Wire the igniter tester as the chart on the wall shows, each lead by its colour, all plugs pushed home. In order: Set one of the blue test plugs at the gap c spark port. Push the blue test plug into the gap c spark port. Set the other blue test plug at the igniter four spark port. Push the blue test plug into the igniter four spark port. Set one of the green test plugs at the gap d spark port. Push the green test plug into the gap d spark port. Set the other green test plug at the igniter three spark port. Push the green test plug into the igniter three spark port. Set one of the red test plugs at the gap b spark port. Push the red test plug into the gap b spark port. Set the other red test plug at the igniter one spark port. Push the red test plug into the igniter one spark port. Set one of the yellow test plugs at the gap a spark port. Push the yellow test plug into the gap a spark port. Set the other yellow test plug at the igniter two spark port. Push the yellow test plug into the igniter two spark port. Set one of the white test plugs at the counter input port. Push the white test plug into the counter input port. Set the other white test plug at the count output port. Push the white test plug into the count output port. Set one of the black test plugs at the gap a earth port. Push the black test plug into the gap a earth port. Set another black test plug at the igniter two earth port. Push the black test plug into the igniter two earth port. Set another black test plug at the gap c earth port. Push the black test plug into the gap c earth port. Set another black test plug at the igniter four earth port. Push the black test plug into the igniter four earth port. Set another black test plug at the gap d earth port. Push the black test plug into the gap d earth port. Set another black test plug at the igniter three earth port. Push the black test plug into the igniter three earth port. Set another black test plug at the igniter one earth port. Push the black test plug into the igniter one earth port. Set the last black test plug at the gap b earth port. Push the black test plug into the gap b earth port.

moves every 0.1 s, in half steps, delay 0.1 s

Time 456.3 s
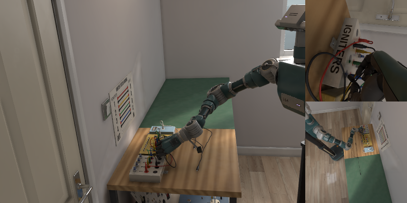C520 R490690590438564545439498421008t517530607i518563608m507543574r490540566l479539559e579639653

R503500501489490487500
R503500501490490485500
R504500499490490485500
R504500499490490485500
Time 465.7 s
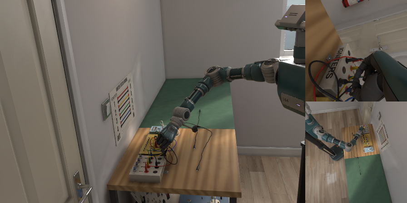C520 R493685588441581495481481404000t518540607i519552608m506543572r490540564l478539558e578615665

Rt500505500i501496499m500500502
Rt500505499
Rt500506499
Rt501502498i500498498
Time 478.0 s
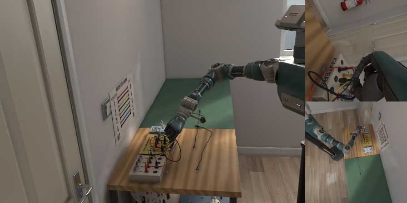C520 R503672586441581495481481404000t517542607i520551608m506545563r490543556l478542551e584612671

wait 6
R508500488
R514504475
R521508458502498495500
R523510447505496490500
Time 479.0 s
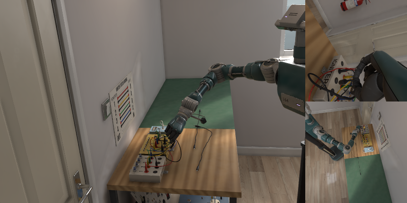C520 R504673583442581495481481404000t517542607i520551608m506545563r490543556l478542551e583614670

R527516436507494485500
R530522431508494480500
R527526430509492478500
R524530433511492477500e456506446
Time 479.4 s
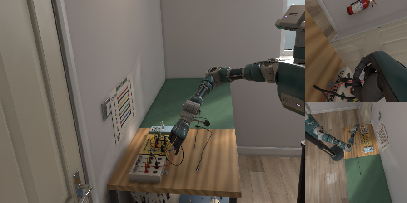C520 R510678568454589497484489402000t517542607i520551608m506545563r490543556l478542551e575617661

R523538436510492475500e456506440
R520544439509492478500
R518552446508494480500
R517556455508494482500
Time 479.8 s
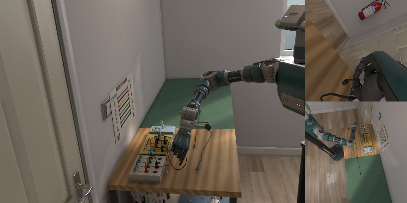C520 R514686557468595501488496401000t517542607i520551608m506545563r490543556l478542551e567620649

R518556474506496487500
R521554492
R521546509
R520534514
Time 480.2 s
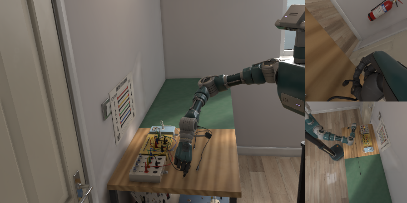C520 R518699553475597503490501401000t517542607i520551608m506545563r490543556l478542551e566625644

R516522513500500500500
R514516510
R507508506
hold
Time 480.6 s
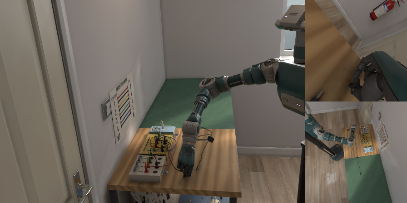C520 R520703556475597503490501401000t517542607i520551608m506545563r490543556l478542551e568626646

hold
R504498499
hold
hold
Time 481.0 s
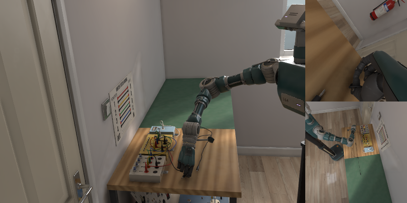C520 R520703556475597503490501401000t517542607i520551608m506545563r490543556l478542551e568626646

hold
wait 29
R502496499
Rt501501503i499498502m500500502r500499502l500499501
Rt500484512i497517513m500499507r500497504l501497503
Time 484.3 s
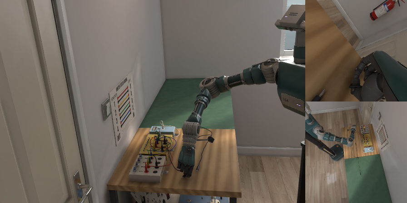C520 R520703556475597503490501401000t517542608i520551609m506545563r490543556l478542551e568626646

R504498499t499471515i496531515m500500508r500498508l501498507
Rt498467512i496535511m500500506r500499505l501499505
Rt498472505m500500505r500500503l500500503
Rt499483501m500499504r500500502l500500502
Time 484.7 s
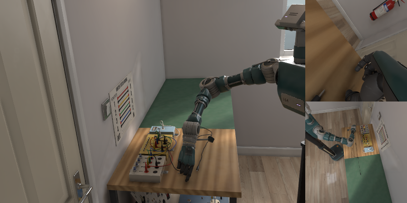C520 R520702556475597503490501401042t515508623i515587624m506544572r490541563l479540557e568626646

Rt500493500r500500502
R504496499t500499500r500500502l500500502
R504492499t500502500r500500502
R501490497
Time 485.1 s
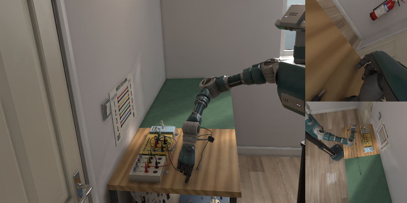C520 R520702556475597503490501401048t515503623i515589624m506543574r490540566l478539559e568626646

R501492497
R504494499t500501500
hold
R504496499
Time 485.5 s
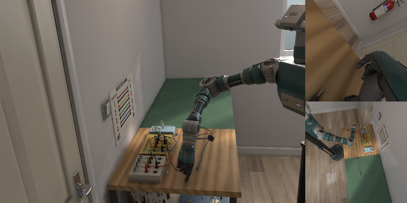C520 R520701556475597503490501401047t515504623i515589624m506543574r490540566l478539559e568626646

hold
hold
hold
hold
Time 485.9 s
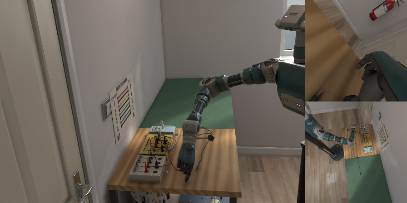C520 R520701556475597503490501401047t515504623i515589624m506543574r490540566l478539559e568626646

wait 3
R502496499
R502492499
R502486499
R504482499
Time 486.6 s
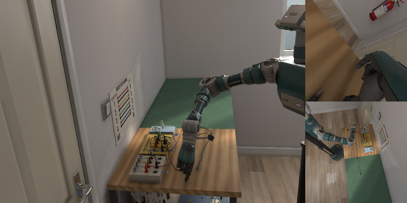C520 R520699556475597503490501401047t515504623i515589624m506543574r490540566l478539559e568625647

R504474499
R504466499
R502462499e496478508
R502464499
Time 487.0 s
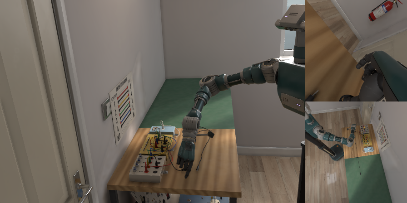C520 R520693556475597503490500401047t515504623i515589624m506543574r490540566l478539559e567622648

R504478499
hold
hold
hold
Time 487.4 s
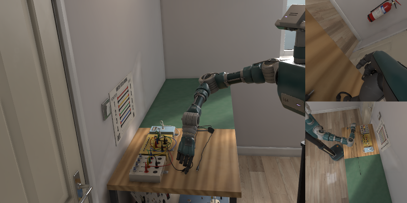C520 R520690556475597503490501401047t515504623i515589624m506543574r490540566l478539559e567621649

hold
R509494497
R518486491
R523474487
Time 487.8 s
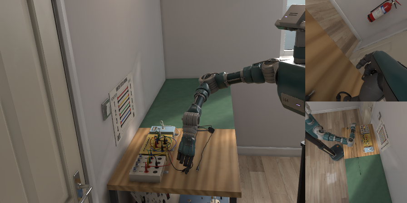C520 R522689555475597503490500401047t515504623i515589624m506543574r490540566l478539559e567620649

R525464486
R521454488
R517450487
R512466491
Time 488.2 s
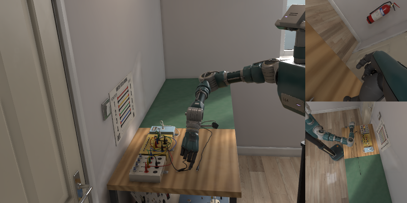C520 R525681553475597503490500401047t515504623i515589624m506543574r490540566l478539559e567618650

R507486495
hold
hold
hold
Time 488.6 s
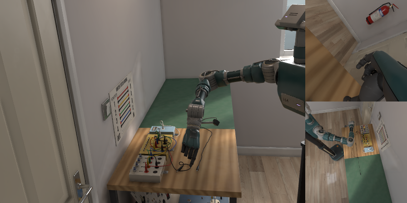C520 R526679552475597503490500401047t515504623i515589624m506543574r490540566l478539559e567617650

hold
hold
R502500499
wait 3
R500498506499514496500t500503496i500495491
R497498516497530493500t500508489i501489483
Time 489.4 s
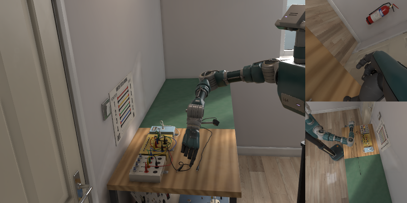C520 R525679552476597503489500401047t515504623i515589624m506543574r490540566l478539559e567617650

R498500522497538491500t501511484i501490485
R497500520497538491500t501511487i501490492
R498500518497538491500t501511493i501490498
R499500515497536493500t501510498i501489500
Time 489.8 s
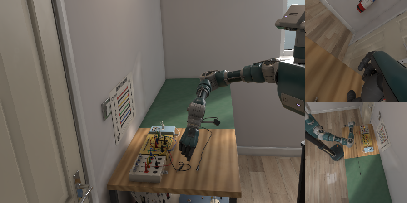C520 R525679557484598506463499407027t516517608i516574608m506543574r490540566l478539559e569619653

R499500515497536493500t501511499i501495500e505500507
R499502515495538493500t500506500i500498500
R499502513495538491500t500502498i501494497m500500499r500500499l501500499
R500502513495536491500t500495500i500497500m500501500r500499500l501500500
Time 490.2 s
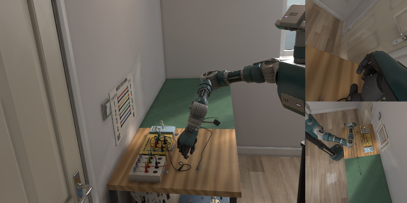C520 R524680561492600506437499422011t517528606i517566607m506543574r490540566l478539559e570620654

R499500513493536494500t501500500m500501500r500499500
R499502515493538494500t500502500i500498500m500500501r499500500
R500502513493538494500t501514495i502487494m500500498r500501498l500500498
R500502513492536495500t500502500i500501500m500499500r500501500l500500501
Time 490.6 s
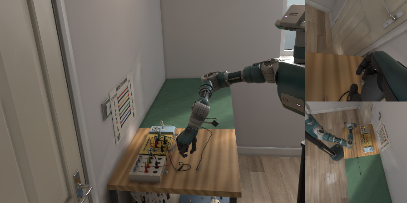C520 R524680564497600503421499439010t517528606i518563607m506544574r490540566l479539559e572622655

R500502511492536496500
R500504513492538496500m500500501r500500501l500500501
R502504510492538496500
R500504511492536496500e503506501
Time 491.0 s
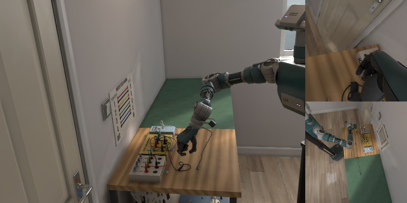C520 R523681566500600496406499466009t518530606i518565608m506543574r490540566l479539560e573625655

R500504511490536497500e503504501
R500504513490536497500
R500504513491538499500
R502506512491538499500
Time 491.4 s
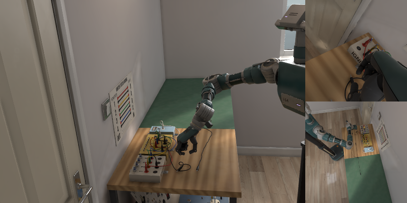C520 R523682568501599489401499488010t518529606i518565608m506543574r490540566l479539559e574626655

R502506510491536499500
R500506511492536501500
R500506511491536503500
R502508510491538503500
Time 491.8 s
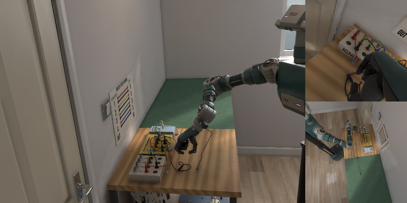C520 R522684571497598483401499515010t518529606i518565608m506543574r490540566l479539559e575630654

R502508510492538501500
R502508510492536501500e498512490
R500510511491536503500e498510490
R500510511491536505500
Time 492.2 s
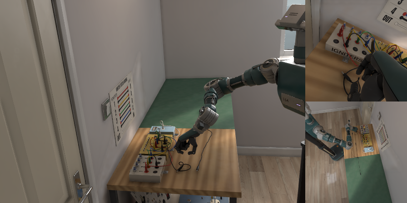C520 R522685573490597478409499541010t518529606i518565608m506543574r490540566l479539559e575633652

R502512510493538505500
R502512510494538507500
R502516510494538507500
R500518511493534505500
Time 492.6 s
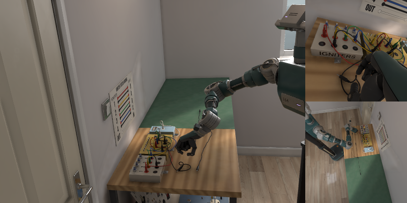C520 R521688576478595477425499566010t518529606i518565608m506543574r490540566l479539559e575638649

R500512506495522504500
hold
R504498499
hold
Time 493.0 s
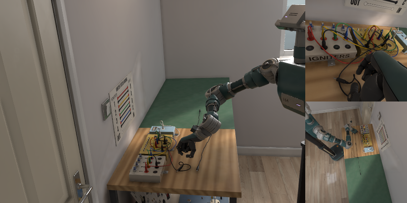C520 R521690577474594477432499573010t518529606i518565608m506543574r490540566l479539559e576640648

R501502497502500499500
R490518491509500490500
R480536486517502483500
R477544483521502477500
